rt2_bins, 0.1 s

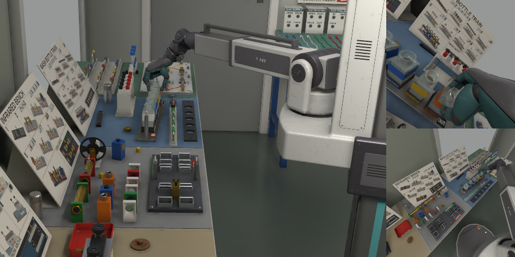R 689 -355 89, 2 -1 -100, 97 25 2, 35, tips 16 22 122, 23 73 123, 6 71 124, -8 28 65, -17 31 56. Base. Camera -21 1790 849, 23 -90 -38, -96 -26 3

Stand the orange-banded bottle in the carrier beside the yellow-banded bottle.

0 128 128 127 128 128 128 201 128 128 128 128 128 128 128 128 128 128 128 128 128 128 128 128 128 128
